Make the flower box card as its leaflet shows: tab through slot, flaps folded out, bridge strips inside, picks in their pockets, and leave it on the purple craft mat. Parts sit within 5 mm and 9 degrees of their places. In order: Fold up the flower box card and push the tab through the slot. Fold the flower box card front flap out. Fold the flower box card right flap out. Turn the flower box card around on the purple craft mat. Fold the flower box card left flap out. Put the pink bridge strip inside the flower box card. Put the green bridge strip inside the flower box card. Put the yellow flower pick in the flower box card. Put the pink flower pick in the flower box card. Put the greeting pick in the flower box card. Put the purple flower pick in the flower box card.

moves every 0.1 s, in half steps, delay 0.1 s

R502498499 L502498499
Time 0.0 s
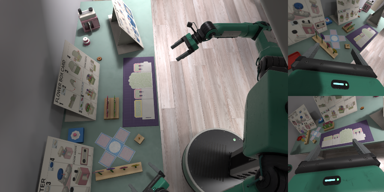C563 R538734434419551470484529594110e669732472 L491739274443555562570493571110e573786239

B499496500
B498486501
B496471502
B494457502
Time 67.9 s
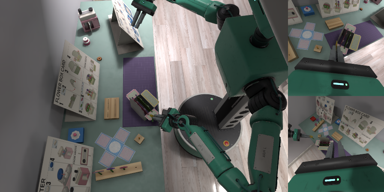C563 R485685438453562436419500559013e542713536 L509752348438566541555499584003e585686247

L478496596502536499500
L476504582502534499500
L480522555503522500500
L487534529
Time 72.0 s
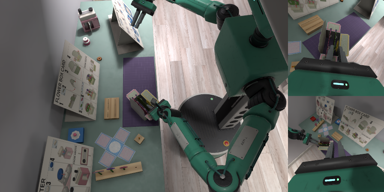C563 R485686439454561436419500559013e542713536 L504764369454567559575493566017e565685259

L493482423498470501500
L483490413498464501500
L474498402497462503500
L470502395497462503500
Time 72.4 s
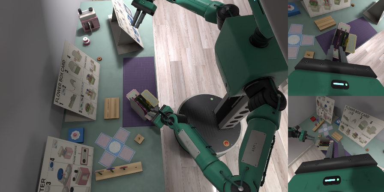C563 R485685438453561436419500559013e542713536 L503759353444567548561494579017e577686251

L468506389497462503500
L467508387498462501507
L465512389498464501500
L465512389496464501500
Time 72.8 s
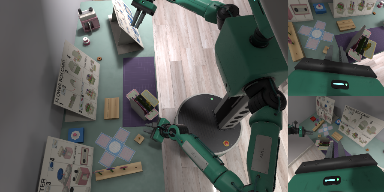C563 R485685438453561436419500559013e542713536 L496760330432567530537497593024e588690245

L464514390496464501500
L463518393496464501500
L463520398496462501500
L465522407497462500500
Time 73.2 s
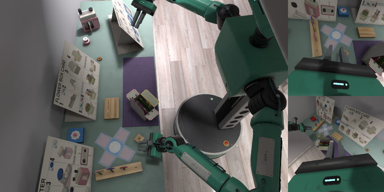C563 R485685438453561436419500559013e542713536 L488764308427567510513499599024e593693243

L464528418497464500500
L464532431498470501500
L477520459498482501500
hold
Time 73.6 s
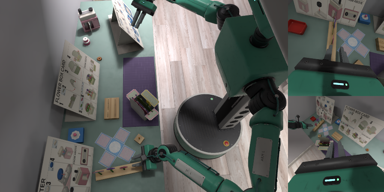C563 R485685438453562436419500559013e542713536 L481769292427568492490501600024e590696244

hold
hold
L488510502497500500500
L474520500
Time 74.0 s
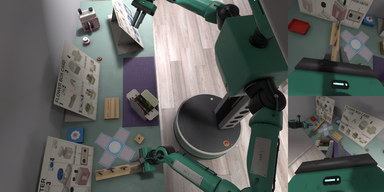C563 R485685438453561436419500559013e542713536 L479771288427567488485501599024e589697245

L469526500
L475524498
L477522498e472506513
L479518497e470502514
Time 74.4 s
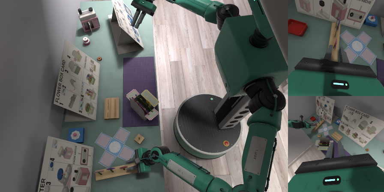C563 R485686438453562436419500559013e542713536 L474776288427567487485503599024e583699247

L486512499
hold
hold
L503496500500498500476
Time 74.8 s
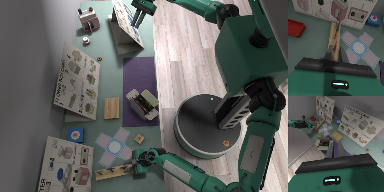C563 R485685438453562436419500559013e542713536 L470779287427567487485503599024e580699249

hold
hold
hold
L503494500
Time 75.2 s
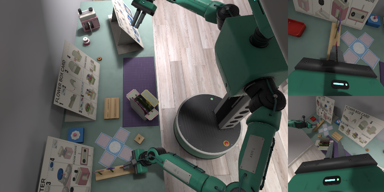C563 R485685438453561436419500559013e542713536 L470779287427567486484503599003e580699249

L501478502
L501460504498502501500
L506442516500506500500
L510432534501512502500
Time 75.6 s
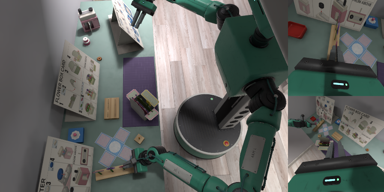C563 R485685438453562436419500559013e542713536 L470774288427567487485503599003e581697248

L514428558501524502500
L518430581501534502500
L519430593503536500500
L523434597503532500500
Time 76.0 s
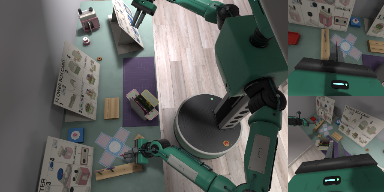C563 R485685438453561436419500559013e542713536 L473760301425567501503502600003e584691247

L524438602502530499500
L526440603500530500500e477460516
L525444606502530499500
L527446605503528500500
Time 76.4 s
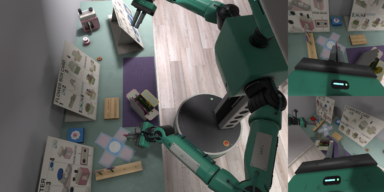C563 R485685438453562436419500559013e542713536 L478747322428567518524501597003e582684249

L527450608503528500500
L528456609500528500500
L529462611500530500500
L529468614503530500500
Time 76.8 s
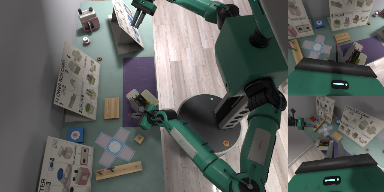C563 R485685438453562436419500559013e542713536 L482738341432567531541500591003e575677253

L530480615503532500500e449472542
L533492615502536499500
L531514610502538499500
L529538598503538497500
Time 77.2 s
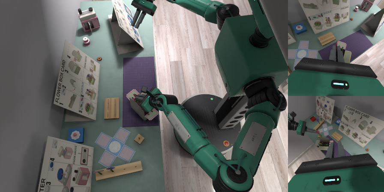C563 R485685438453561436419500559013e542713536 L489734368443567548564498577003e565671262

L523570575503528500500
L515588550503518500500
L508586525
L505568509
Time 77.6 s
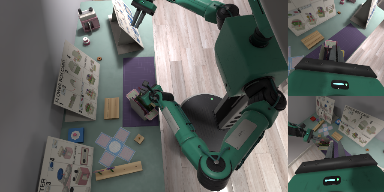C563 R485686439453562436419500559013e542713536 L493749382453566559576497564003e555678269

L503538500
L504512499498500501500
hold
hold
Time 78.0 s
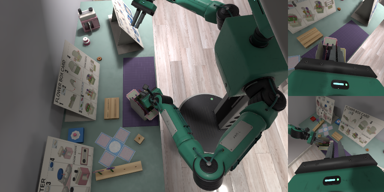C563 R485685438453561436419500559013e542713536 L493756383453566559577497564003e552686270

hold
hold
L500500497
hold
hold
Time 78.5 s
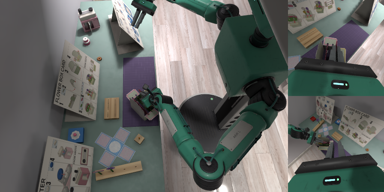C563 R485685439453561436419500559013e542713536 L493756383453566559577497564003e552686270

L503498497
hold
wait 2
L503500500497498497500
L502504499
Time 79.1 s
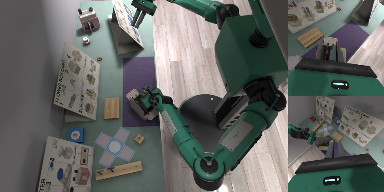C563 R485685439453561436419500559013e542713536 L493756383453566559577497564003e552686270

L502506499
L502510499
L500508497
L499506496
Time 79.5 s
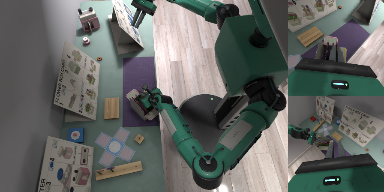C563 R485685439453561436419500559013e542713536 L493758383454567557576497565003e552686271

L499506496
L500508497
L502510499
L502510499
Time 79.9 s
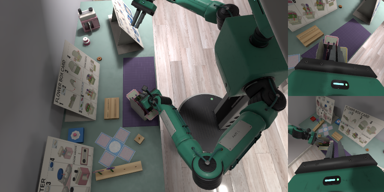C563 R485685439453561436419500559013e542713536 L492760382454567558576497565003e552687271

L502510499
L503510500502500499500
L503512500503500497500
L503512497
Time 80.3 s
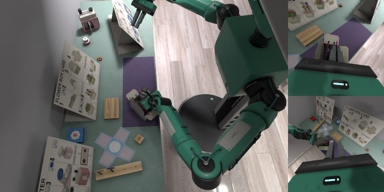C563 R485685439453561436419500559013e542713536 L492762382454567558576496565003e551689271

L503510497502500499500
L502510499502500499500
L503510500503500497500
L503510500
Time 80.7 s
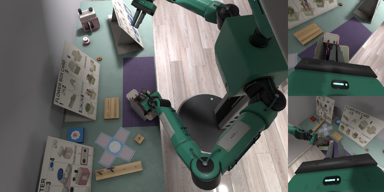C563 R485685439453561436419500559013e542713536 L492765382455567559576494565003e551691271

L502508499
hold
hold
hold
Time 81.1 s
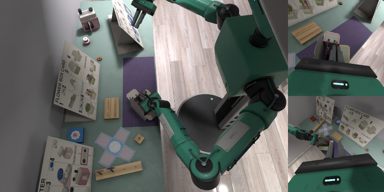C563 R485685439453561436419500559013e542713536 L492767382456567559576493565003e551692271

hold
hold
hold
hold
